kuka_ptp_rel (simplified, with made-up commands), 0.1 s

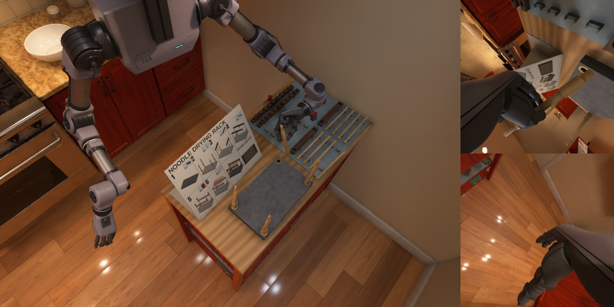R joints -17 23 97 -5 -69 0, 300 -495 46, -40 -46 -79, 91 -8 -41, 96, tips 15 -12 123, 26 105 124, 5 106 125, -16 106 122, -40 102 103. L joints 3 40 78 115 -91 162, 432 313 176, 65 -75 -8, 73 60 32, 10, tips 16 -35 124, 22 -60 126, 5 -59 125, -12 -43 56, -28 -40 51. Torso joints 692. Base. Camera 865 -268 1204, -42 29 -86, 57 82 0

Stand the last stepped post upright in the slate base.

L: PTP_REL {A1 1.25, A2 -1.08, A3 -2.60, A4 1.61, A5 -1.32, A6 1.52}
L: GRIP(0.0)
